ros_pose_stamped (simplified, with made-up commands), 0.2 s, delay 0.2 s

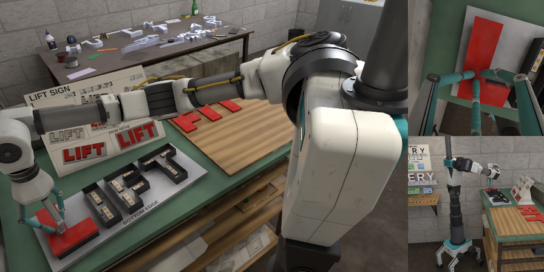R 616 44 920, 2 1 -100, -75 -66 -2, 13, tips 0 -10 200, 13 10 199, -10 6 199. Base. Camera 98 352 1549, 23 -76 -60, -96 -27 -3
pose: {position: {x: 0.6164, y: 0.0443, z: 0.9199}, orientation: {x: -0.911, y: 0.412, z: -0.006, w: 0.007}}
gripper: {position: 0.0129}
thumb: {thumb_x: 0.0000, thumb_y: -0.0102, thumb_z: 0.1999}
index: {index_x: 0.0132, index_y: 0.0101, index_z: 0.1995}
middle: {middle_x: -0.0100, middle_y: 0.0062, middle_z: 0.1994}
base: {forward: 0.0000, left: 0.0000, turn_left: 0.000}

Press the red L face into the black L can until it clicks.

pose: {position: {x: 0.6133, y: 0.0418, z: 0.9076}, orientation: {x: -0.911, y: 0.412, z: 0.000, w: 0.001}}
gripper: {position: 0.0000}
thumb: {thumb_x: 0.0000, thumb_y: -0.0029, thumb_z: 0.1995}
index: {index_x: 0.0135, index_y: 0.0079, index_z: 0.1992}
middle: {middle_x: -0.0055, middle_y: 0.0031, middle_z: 0.1992}
base: {forward: 0.0001, left: 0.0000, turn_left: 0.000}
